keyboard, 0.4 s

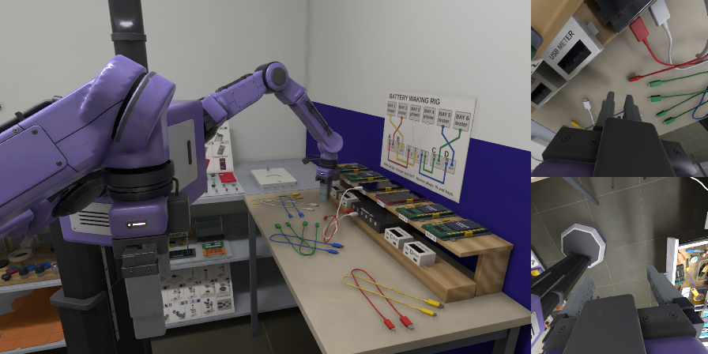R -129 241 333, 0 100 0, 21 0 -98, 94. L 224 469 1237, -5 100 4, -58 1 -82, 20. Base. Camera 556, 0 30 95, 100 1 0

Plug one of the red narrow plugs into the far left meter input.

L> f4 s14 q41 l4
